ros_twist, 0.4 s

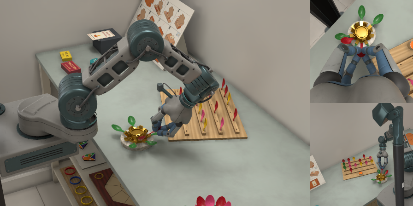R 439 -118 82, -37 44 -82, 91 0 -41, 9, tips 0 -14 156, 13 0 156, 0 14 157, -14 0 156. Base. Camera -285 -1374 1085, 42 74 -53, 88 -48 1

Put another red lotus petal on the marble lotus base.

twist: {linear: {x: -0.007, y: 0.010, z: -0.013}, angular: {x: -0.04, y: -0.01, z: 0.04}}
gripper: {position: 0.000}
thumb: {thumb_x: 0.000, thumb_y: 0.000, thumb_z: 0.000}
index: {index_x: 0.000, index_y: 0.000, index_z: 0.000}
middle: {middle_x: 0.000, middle_y: 0.000, middle_z: 0.000}
ring: {ring_x: 0.000, ring_y: 0.000, ring_z: 0.000}
cmd_vel: {linear: {x: 0.000, y: 0.000}, angular: {z: 0.000}}
